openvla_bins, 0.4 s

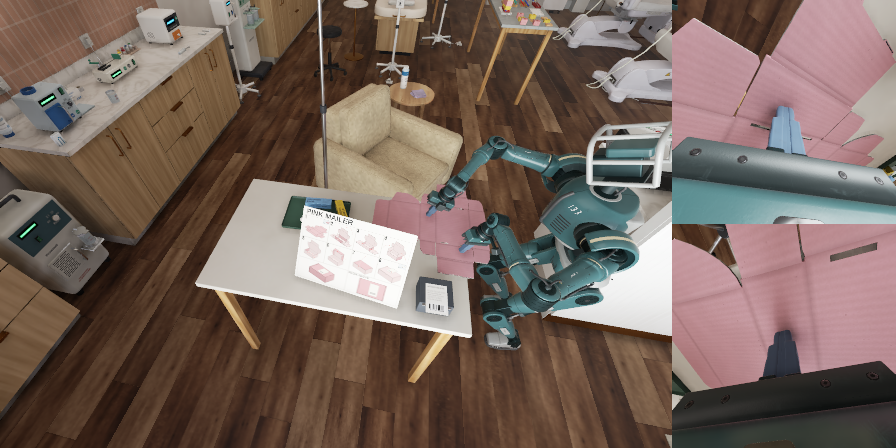R 438 -50 1429, -30 55 78, 93 35 12, 0. L 539 109 1296, -32 56 76, -94 -9 -33, 0. Base. Camera 1929, 0 -64 -76

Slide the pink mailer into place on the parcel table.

128 111 115 115 139 133 93 128 123 122 128 128 128 0 128 128 128
